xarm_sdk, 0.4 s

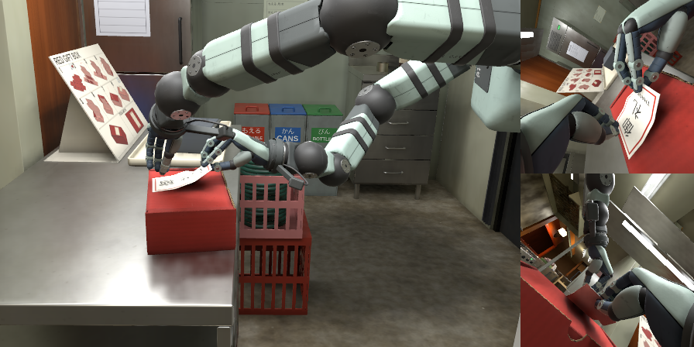R 603 125 964, 79 40 -46, 44 15 88, 0, tips 13 32 104, 17 42 105, 4 43 104, -11 38 101. L 672 165 962, 25 -11 -96, -46 86 -21, 0, tips 12 -34 105, 18 -41 105, 3 -42 105, -11 -42 102. Base. Camera 305 986 1244, 21 -93 -31, -97 -23 2
right.set_servo_cartesian([603.3, 124.5, 963.8, 117.7, -3.4, 114.9])
right.set_gripper_position(0)
right.move_thumb(12.8, 32.4, 103.7)
right.move_index(17.4, 41.5, 105.3)
right.move_middle(3.9, 42.9, 104.4)
right.move_ring(-10.5, 38.4, 101.4)
left.set_servo_cartesian([672.3, 164.5, 962.5, -167.5, 9.6, -150.1])
left.set_gripper_position(0)
left.move_thumb(11.6, -33.8, 104.6)
left.move_index(17.7, -40.6, 104.9)
left.move_middle(3.4, -41.8, 104.7)
left.move_ring(-10.9, -42.3, 102.3)
base.move(0.0, 0.0, 0.0)

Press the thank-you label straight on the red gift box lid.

right.set_servo_cartesian([602.2, 124.5, 963.1, 117.7, -3.4, 114.8])
right.move_thumb(13.6, 37.8, 102.5)
right.move_index(16.9, 37.9, 104.0)
right.move_middle(4.0, 40.9, 103.4)
right.move_ring(-10.2, 39.0, 102.0)
left.set_servo_cartesian([671.1, 161.8, 933.5, -167.4, 9.8, -150.0])
left.set_gripper_position(1)
left.move_thumb(12.6, -37.8, 102.5)
left.move_index(17.6, -40.1, 104.5)
left.move_middle(3.4, -41.0, 104.4)
left.move_ring(-10.9, -42.2, 102.3)
base.move(-0.1, 0.1, 0.0)
